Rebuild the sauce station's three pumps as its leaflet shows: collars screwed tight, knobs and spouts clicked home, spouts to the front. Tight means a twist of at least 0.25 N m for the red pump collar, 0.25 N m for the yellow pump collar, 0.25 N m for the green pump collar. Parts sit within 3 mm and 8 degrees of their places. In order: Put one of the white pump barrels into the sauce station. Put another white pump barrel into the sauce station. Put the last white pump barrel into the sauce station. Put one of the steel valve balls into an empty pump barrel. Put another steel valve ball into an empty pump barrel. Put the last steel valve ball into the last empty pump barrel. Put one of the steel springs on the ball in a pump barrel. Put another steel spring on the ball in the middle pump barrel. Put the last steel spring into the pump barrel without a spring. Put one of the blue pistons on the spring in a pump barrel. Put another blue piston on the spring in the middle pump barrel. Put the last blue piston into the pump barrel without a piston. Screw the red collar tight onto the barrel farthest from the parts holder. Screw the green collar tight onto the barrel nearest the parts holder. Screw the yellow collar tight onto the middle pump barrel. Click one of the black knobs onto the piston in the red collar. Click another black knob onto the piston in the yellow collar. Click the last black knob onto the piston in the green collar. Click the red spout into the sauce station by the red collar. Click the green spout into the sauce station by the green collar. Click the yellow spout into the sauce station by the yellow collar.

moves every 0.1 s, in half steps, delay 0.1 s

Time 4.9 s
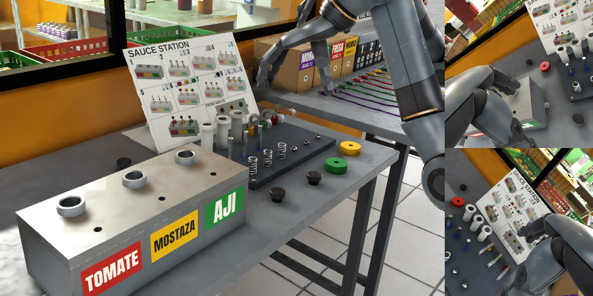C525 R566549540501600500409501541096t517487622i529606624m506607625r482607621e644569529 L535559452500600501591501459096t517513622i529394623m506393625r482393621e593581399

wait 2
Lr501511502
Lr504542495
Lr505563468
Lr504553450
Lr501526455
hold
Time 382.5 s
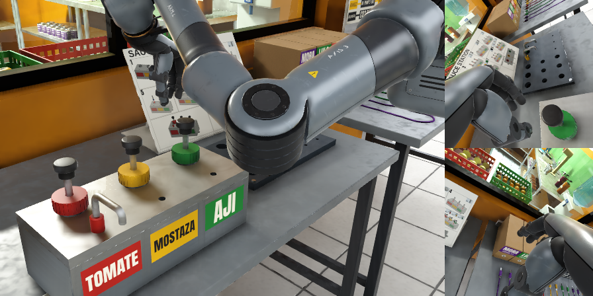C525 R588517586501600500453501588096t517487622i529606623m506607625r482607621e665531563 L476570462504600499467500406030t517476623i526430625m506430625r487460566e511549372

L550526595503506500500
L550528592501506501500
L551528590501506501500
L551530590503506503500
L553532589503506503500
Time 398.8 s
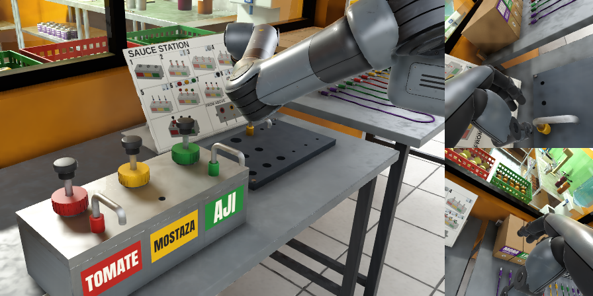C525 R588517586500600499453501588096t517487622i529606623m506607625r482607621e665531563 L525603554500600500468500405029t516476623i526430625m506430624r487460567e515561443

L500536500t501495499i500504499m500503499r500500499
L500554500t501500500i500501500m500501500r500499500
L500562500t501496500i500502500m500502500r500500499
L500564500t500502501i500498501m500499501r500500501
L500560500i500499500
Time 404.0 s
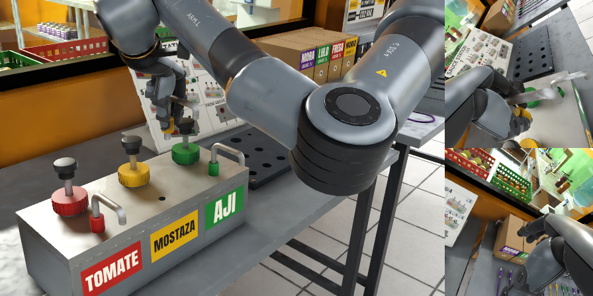C525 R588517586500600499453501588096t517487622i529606623m506607625r482607621e665531563 L476573430499600501469501405012t517468623i525439624m506439624r487458557e529544350

L493558448
L497546475e514504494
L499524490
L500508497
hold
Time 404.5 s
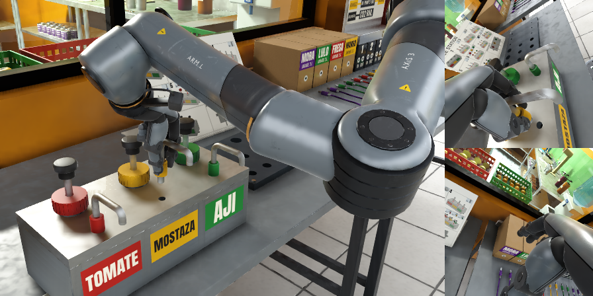C525 R588517586501600499453501588096t517487622i529606623m506607625r482607621e665531563 L475586418500600500469500405012t517468623i525439624m506439624r487458557e536547347

L500500500499500499500
hold
hold
L501514496503500497500
L501528493506500497500
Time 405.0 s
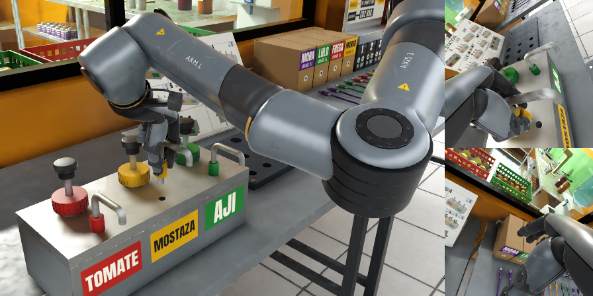C525 R588517586501600499453501588096t517487622i529606623m506607625r482607621e665531563 L475586418500600500469500405012t517468623i525439624m506439624r487458557e536547348

L501534493506500497500
L500530497503500497500
L500526500
L500522500
hold
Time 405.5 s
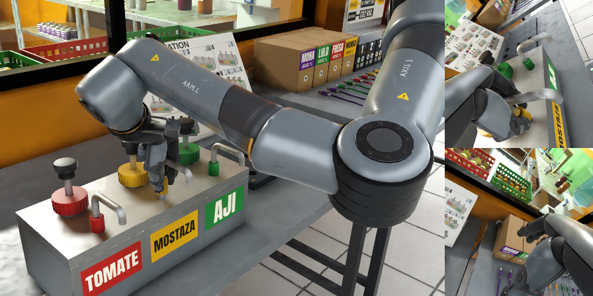C525 R588517586501600499453501588096t517487622i529606623m506607625r482607621e665531563 L475595417503600503469504405012t517468623i525439624m506439624r487458557e538551348

hold
hold
L500500500
L500502500
L500510500
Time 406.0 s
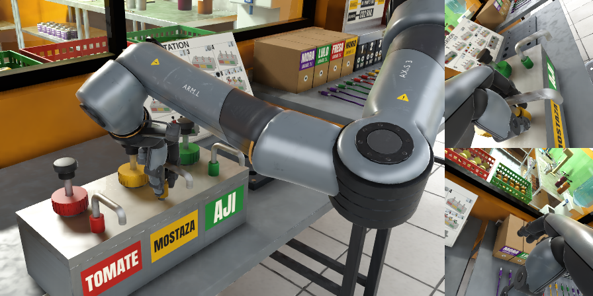C525 R588517586501600499453501588096t517487622i529606623m506607625r482607621e665531563 L475596417503600503469504405012t517468623i525439624m506439624r487458557e538551348

L500518500
L500520500
L501520499
L501522499
hold
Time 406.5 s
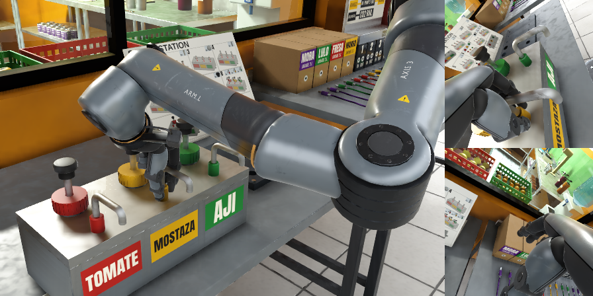C525 R588517586500600499453501588096t517487622i529606623m506607625r482607621e665531563 L475598418502600503469504405012t517468623i525440624m506439624r487458557e538552349

hold
hold
L501510499
L501502499
L501496499
L501490499
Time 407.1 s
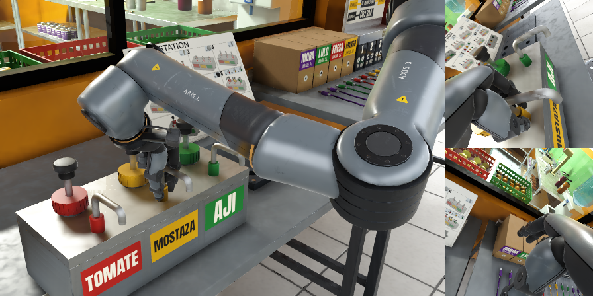C525 R588517586501600499453501588096t517487622i529606623m506607625r482607621e665531563 L475598418502600503469503405012t517468623i525440624m506439624r487458557e538552349

L501488499
hold
R501500499 L501490499
hold
Lt502482494i499510497m500510496r500499500
L501490499t501494498i500503499m500504499
Lt500501500i500499500m500499500r500501500
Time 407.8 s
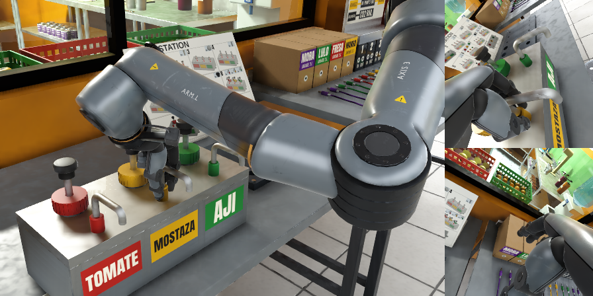C525 R587517586501600499453501588096t517487622i529606623m506607625r482607621e665531563 L475597417503600503469504405013t517468623i525439625m506438625r487458556e538552349

L501490499t500501500i500499500r500501500
Lt500502500i500499500m500499499
Lt500502500i500498500m500499499
R501500501 L500500500t500506500i501494499m500495499r500500502
Lt500510500i501490499m500489499r500501505
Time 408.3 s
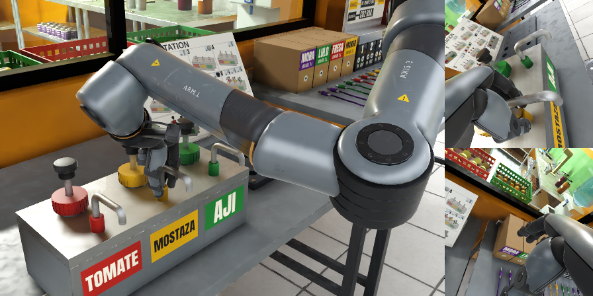C525 R588517586500600499452501588096t517487622i529606623m506607625r482607621e665531563 L475596417503600503469504405019t517471623i525436625m506435625r487458557e538551348

Lt500510500i501490500m500489499r500500506
Lm500494500r500501506
Lr500501505
Lr500501504
hold
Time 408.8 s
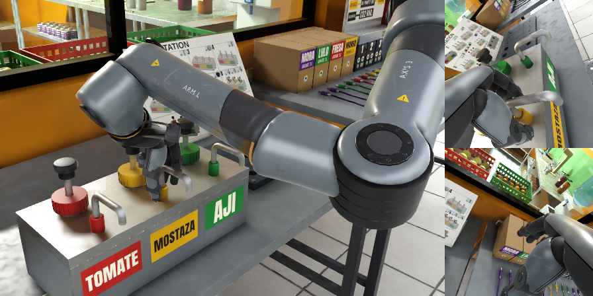C525 R588517586500600499453501588096t517487622i529606623m506607625r482607621e665531563 L475596417503600503469504405040t517481623i526425625m506424624r487460565e538551348

hold
L500496500
L501480501
L501460501
L500442500
L501428499500498500500
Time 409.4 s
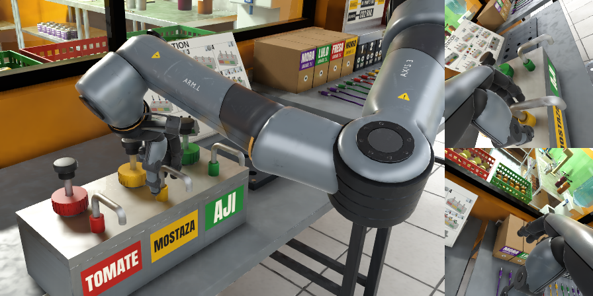C525 R588517586501600499453501588096t517487622i529606623m506607625r482607621e665531563 L475592417503600503469503405040t517481623i526425625m506425625r487460566e537550348

L503418497500494500500e496474490
L508414494499488499500
L523412480497478500500
L538410464496470501500
R500498497 L548414454496468501500
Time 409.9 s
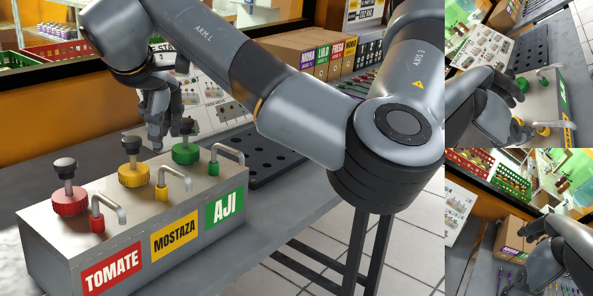C525 R588517586501600499453501588096t517487622i529606623m506607625r482607621e665531563 L477570415502600502478502402040t517481623i526425625m506425625r487460566e539545345

L546420456499470501500
R501500499 L535440467499476501500
L523460480499484499500
L510480490499492499500
hold
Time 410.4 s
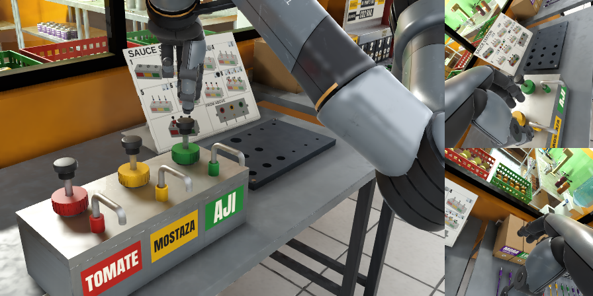C525 R588517586500600499453501588096t517487622i529606623m506607625r482607621e665531563 L487551406499600500502500400040t517481623i526425625m506425625r487460566e550547341

hold
hold
E502500
E518500
E545500
E569500
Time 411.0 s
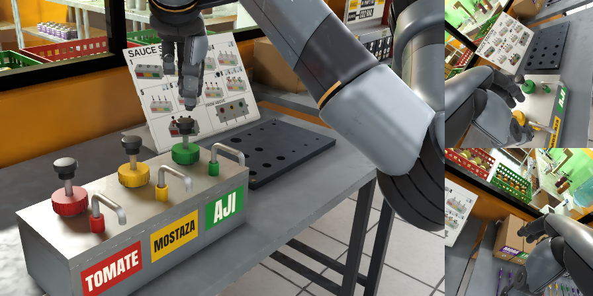C525 R588517586500600499453501588096t517487622i529606623m506607625r482607621e665531563 L487550405500600500503500400040t517481623i526425625m506425625r487460566e550547341

E575500
E558500
hold
hold
hold
